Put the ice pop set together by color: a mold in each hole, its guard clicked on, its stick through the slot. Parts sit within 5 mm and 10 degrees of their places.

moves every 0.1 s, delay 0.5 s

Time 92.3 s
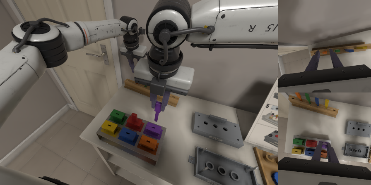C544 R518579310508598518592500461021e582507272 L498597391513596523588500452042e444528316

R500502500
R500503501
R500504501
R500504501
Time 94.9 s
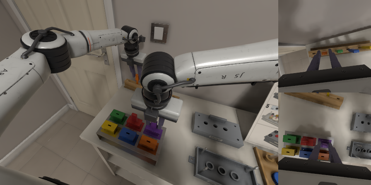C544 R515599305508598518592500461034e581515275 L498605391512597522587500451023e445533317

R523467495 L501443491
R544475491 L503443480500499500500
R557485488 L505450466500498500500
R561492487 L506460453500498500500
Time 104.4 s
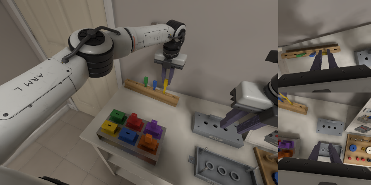C544 R573584294508598518592500461034e626517234 L537596369508598516588500452021e475529309

L463491467499498500500
L457493462499498500500
L455495460499498500500
L455497459499498500500e446487490
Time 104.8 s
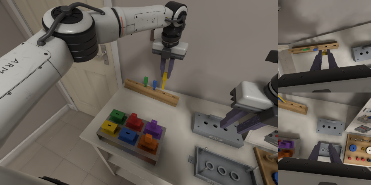C544 R573584294508598518592500461034e626517234 L533584365508598517588501452021e465520311

L454498459499498501500e449489486
L453498459499498501500e450493484
L453499459499498501500e451498482
L454500459499497501500e452500479
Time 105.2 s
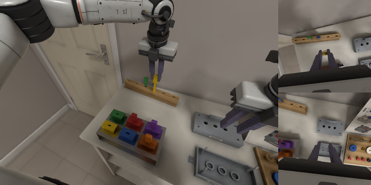C544 R573584294508598518592500461034e626517234 L518580351509598517589500455021e442511311

L454500459
L461500465500498501500
R500500500 L472500476
L484501487
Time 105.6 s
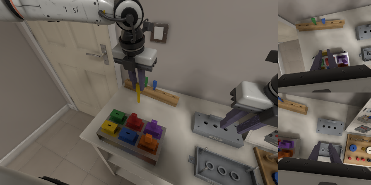C544 R573584294508598518592500461034e626517234 L498579334509598518590500457021e419506305

hold
hold
hold
L499500498
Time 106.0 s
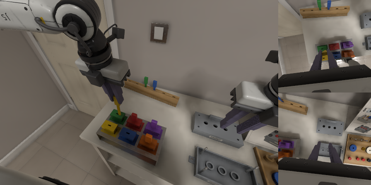C544 R573584294508598518592500461034e626517234 L479579317508598519592500460021e399508296

L493503489
L488506482
L491506487
L497504496
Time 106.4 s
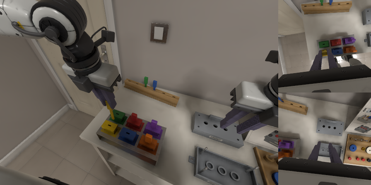C544 R573584294508598518592500461034e626517234 L475579313507598518592501461021e396509294

hold
L501501501
L500502501
L500503501
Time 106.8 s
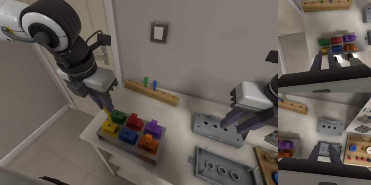C544 R573584294508598518592500461034e626517234 L473580310507598518592501461021e392511292

L500504501
L500504500
hold
L500501500
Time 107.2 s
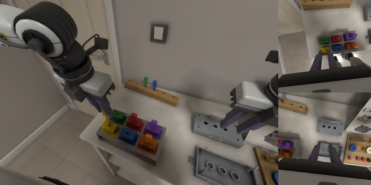C544 R573584294508598518592500461034e626517234 L472581308507598518592501461021e392511292

hold
hold
L500514500e501502502
L500528499e502506505
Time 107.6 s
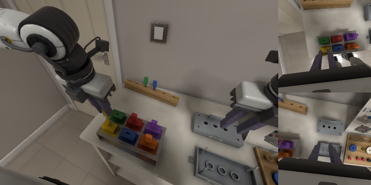C544 R573584294508598518592500461034e626517234 L472583308507598518592501461021e392512292

L500531499500500499500e501509505
L500527499
L500520500
L500512500
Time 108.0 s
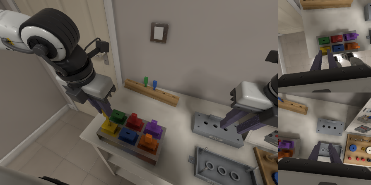C544 R573584294508598518592500461034e626517234 L472584308507598518592501461021e392512292

L500505500
hold
hold
L500502500499500500521
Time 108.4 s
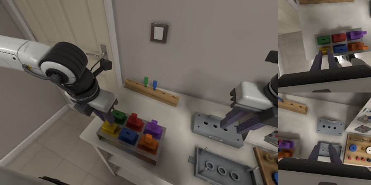C544 R573584294508598518592500461034e626517234 L472597308508598518592500461021e393516294

hold
hold
hold
hold
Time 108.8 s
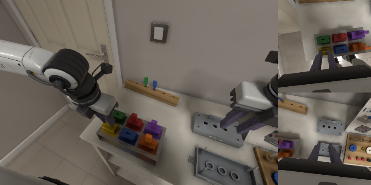C544 R573584294508598518592500461034e626517235 L472598308508598519592500461021e393517295

hold
L500490500
L500474500
L506471512
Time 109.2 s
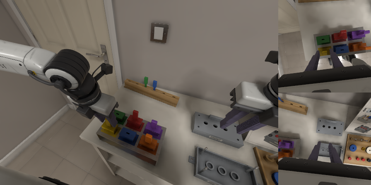C544 R573584294508598518592500461034e626517234 L472599308508598518592500461042e393517295

L517482533500501500500e519487509
L526494549500502501500
L529501555500502501500
L529505555500502500500
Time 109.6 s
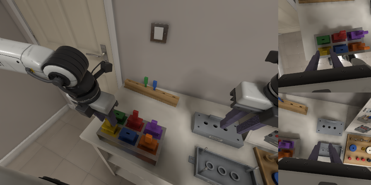C544 R573584294508598518592500461034e626517234 L472596308508598518592500461042e393517295

L529506555500502499500
L529506555500502499500e538505519
L529507556501502500500e541507518
L529508556501503500500e544511517
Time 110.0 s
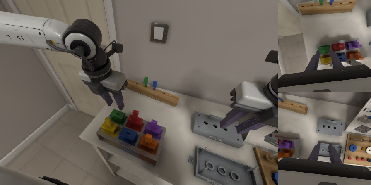C544 R573584294508598518592500461034e626517234 L480589323507598517591500459042e399512298

L529508555e547515515
L527507552501502500500e547517511
L524507546501502500500e546520508
L522507542e547525505
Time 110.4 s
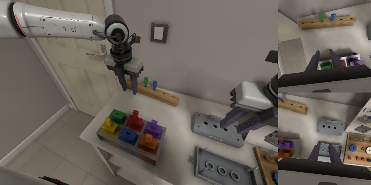C544 R573584294508598518592500461034e626517234 L491591344508598515590499457042e415514308

L517506535501501500500
L513505527
L508503516
hold
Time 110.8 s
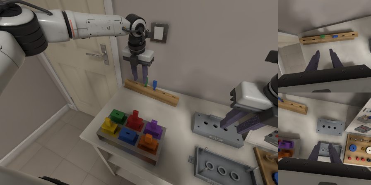C544 R573584294508598518592500461034e626517234 L504594370508599514588500453042e436520314

hold
hold
L500511501501501500500
L500522501
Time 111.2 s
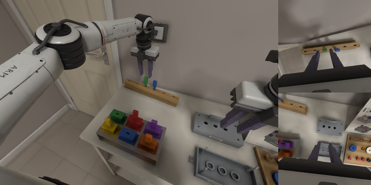C544 R573584294508598518592500461034e626517234 L511596383509599514588499452042e456529315

L500523500
L500516500
L500508500
hold
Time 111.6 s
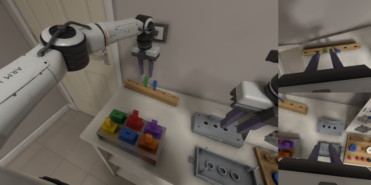C544 R573584294508598518592500461034e626517234 L511597384509598515588500452042e459530315

hold
hold
L500500500500500500474
hold
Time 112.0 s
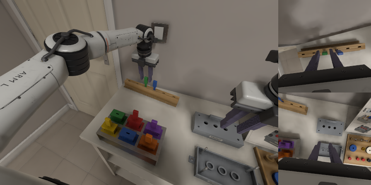C544 R573584294508598518592500461034e626517234 L511605384509598515587500451042e458534315

hold
hold
hold
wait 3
L500487500
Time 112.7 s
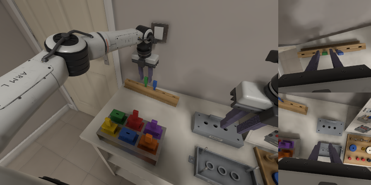C544 R573584294508598518592500461034e626517234 L511605384509598515587500451032e458534315

L500465500
L497448495500499500500
L493442486500498500500
L487450477500498500500
L481466467500498500500
L477478460499498500500
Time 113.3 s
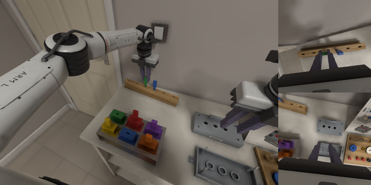C544 R573584294508598518592500461034e626517234 L511603384509598515587500451021e458533315

L474487453499498500500
L471494447499497500500e445484486
L469500443499497500500e447489484
L468505443499497500500e451496483
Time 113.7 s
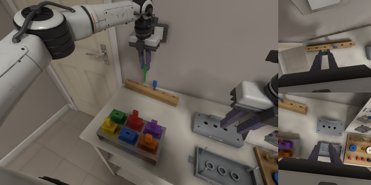C544 R573584294508598518592500461034e626517234 L508581379508598517588500453021e449520314

L469509444499498500500e455501482
L471511446499498500500
L477511457499498500500
L485508472
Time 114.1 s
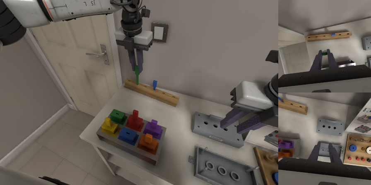C544 R573584294508598518592500461034e626517234 L497574359508598518590501457021e426512310

L493505487
L498502496
hold
hold
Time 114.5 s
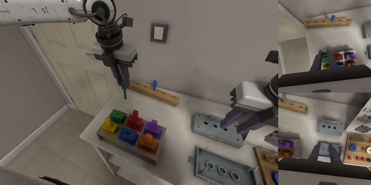C544 R573584294508598518592500461034e626517234 L486576338508598519591500459021e406511302

L495503489
L491506479
L493506484
L498504495
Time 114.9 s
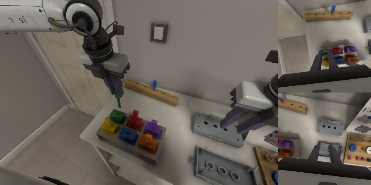C544 R573584294508598518592500461034e626517234 L480579327508598519592500461021e401513299

hold
L501502501
L500502501
L500503501
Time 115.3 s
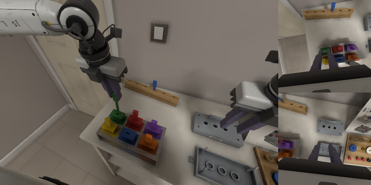C544 R573584294508598518592500461034e626517234 L478580323508598519592500461021e398514298

L500504501
L500504500
hold
L500501500
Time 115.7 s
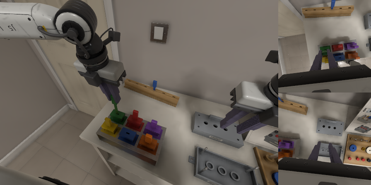C544 R573584294508598518592500461034e626517234 L478582322508598519592500461021e398514298

hold
hold
L500514499e501501501
L500528499
